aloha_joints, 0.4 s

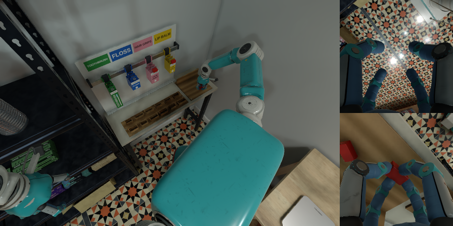R joints 74 81 -120 83 110 -39 -71, 399 -567 53, 4 -1 -100, 23 97 0, 22, tips 0 -17 121, 13 0 120, 0 19 123, -11 0 119. L joints 110 95 -64 114 -51 115 -37, 294 359 516, 1 0 -100, 0 -100 0, 48, tips 0 31 123, 30 0 124, 0 -30 124, -30 0 124. Torso joints 577. Base. Camera 61 186 976, 33 -39 -86, -75 -67 1
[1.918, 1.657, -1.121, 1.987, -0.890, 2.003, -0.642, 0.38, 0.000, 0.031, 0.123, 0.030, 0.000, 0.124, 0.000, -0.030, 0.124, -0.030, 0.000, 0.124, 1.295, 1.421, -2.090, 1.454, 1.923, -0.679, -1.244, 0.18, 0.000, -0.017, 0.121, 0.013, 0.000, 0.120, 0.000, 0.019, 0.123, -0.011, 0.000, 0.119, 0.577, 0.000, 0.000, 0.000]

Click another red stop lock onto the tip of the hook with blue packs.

[1.917, 1.658, -1.122, 1.988, -0.891, 2.001, -0.643, 0.38, 0.000, 0.031, 0.123, 0.031, 0.000, 0.124, 0.000, -0.031, 0.124, -0.031, 0.000, 0.124, 1.444, 1.526, -2.097, 1.863, 1.204, -0.582, -0.483, 0.06, 0.000, 0.016, 0.093, -0.025, 0.000, 0.080, 0.000, -0.026, 0.073, 0.024, 0.000, 0.086, 0.577, 0.000, 0.000, 0.000]
